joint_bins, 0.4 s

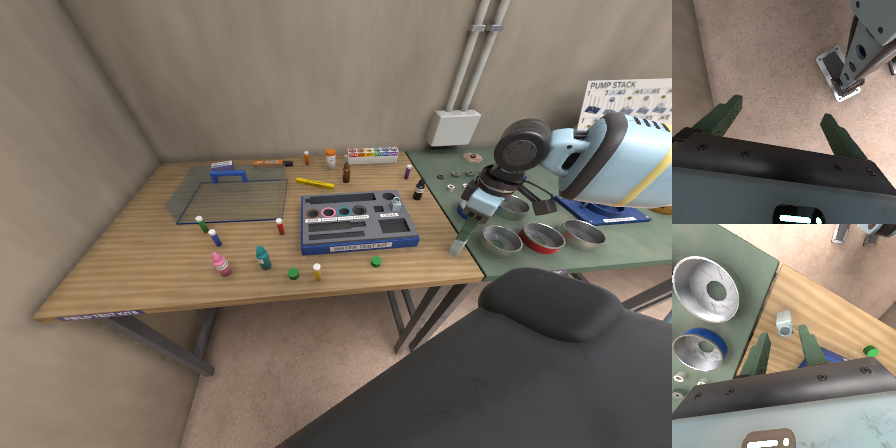R joints 90 95 -62 120 92 -86 8, 366 -481 885, 1 1 -100, -29 96 1, 40. L joints -16 8 -5 66 -55 0 -157, 1 290 350, 33 -2 -94, -63 -75 -21, 110. Torso joints 366. Base. Camera 200 -39 1269, 62 -33 -71, -48 -88 0

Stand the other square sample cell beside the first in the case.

123 125 124 128 122 134 129 94 128 128 128 128 128 128 128 255 128 128 128 128
